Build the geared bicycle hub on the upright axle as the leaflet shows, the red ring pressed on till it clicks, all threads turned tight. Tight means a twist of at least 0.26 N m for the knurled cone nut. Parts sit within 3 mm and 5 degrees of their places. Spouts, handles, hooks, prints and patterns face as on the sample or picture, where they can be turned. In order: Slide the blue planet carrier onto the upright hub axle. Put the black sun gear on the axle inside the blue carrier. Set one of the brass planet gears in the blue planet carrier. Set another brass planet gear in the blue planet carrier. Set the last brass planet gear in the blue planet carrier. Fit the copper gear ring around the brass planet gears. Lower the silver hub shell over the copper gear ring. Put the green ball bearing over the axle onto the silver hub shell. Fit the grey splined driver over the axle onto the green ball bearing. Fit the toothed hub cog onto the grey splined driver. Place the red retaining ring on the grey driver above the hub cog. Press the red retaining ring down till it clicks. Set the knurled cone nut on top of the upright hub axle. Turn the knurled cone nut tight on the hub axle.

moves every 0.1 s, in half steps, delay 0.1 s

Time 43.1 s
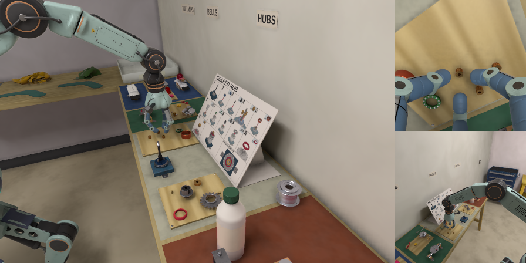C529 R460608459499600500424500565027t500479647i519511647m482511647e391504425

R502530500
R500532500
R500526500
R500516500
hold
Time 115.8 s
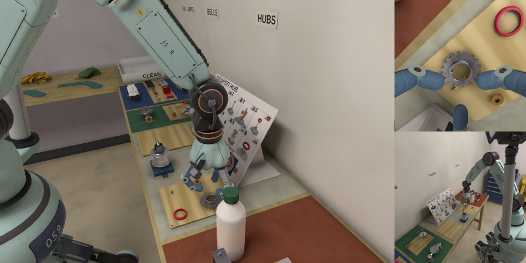C529 R503610373500600500436500577040t500472632i524514633m475514632e449479364

R498536498
R498528498
R500520500t500505500i495497499m504498500
R500512500
R500508500t500504500i495498500m504498500
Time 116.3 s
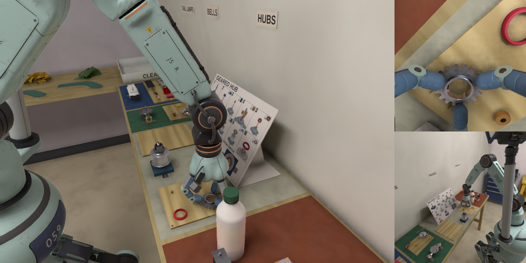C529 R502617373500600500436500577036t500475632i522513632m477514632e453483365

Rt500498501i496498501m504498501
Ri501500501m503498501
Rm503498501
Rm504498501
Rt500502499i496498499m503498499
Rt500507497i490495495m508495495
Rt500511495i485492491m513492491
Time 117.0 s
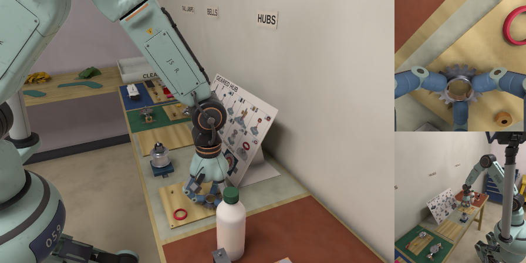C529 R502617373500600500437500577028t500476632i519511632m482510632e453483365

Rt500510495i486492491
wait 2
R500498500
R500490500
R500484500
R500482500
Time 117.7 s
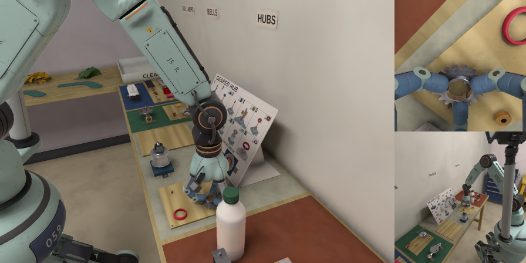C529 R502616373500600500437500577027t500477632i518510631m483510631e452482364

R500488500
R500496500
hold
hold
R500488500
R497474505
